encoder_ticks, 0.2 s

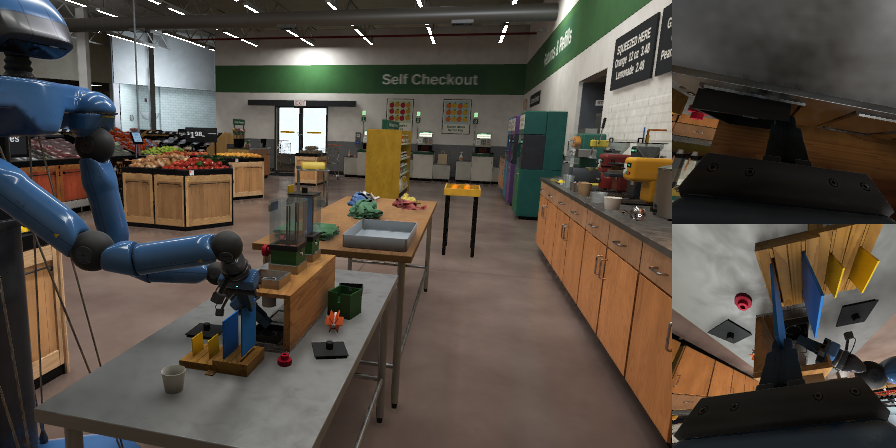R joints -14 44 56 32 -91 -73, 663 50 176, 1 55 -83, -100 1 0, 3. L joints 10 4 86 13 -42 -17, 624 280 36, 76 -2 -65, 2 100 -1, 3. Torso joints 633. Base. Camera 1184 -1152 634, -23 96 -18, 97 24 3
1892,2552,2683,2417,1018,1222,3,2166,2094,3026,2201,1573,1853,3,633,0,0,2048

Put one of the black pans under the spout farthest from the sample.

1892,2552,2683,2417,1018,1222,0,2163,2093,3031,2181,1575,1857,0,633,0,0,2048
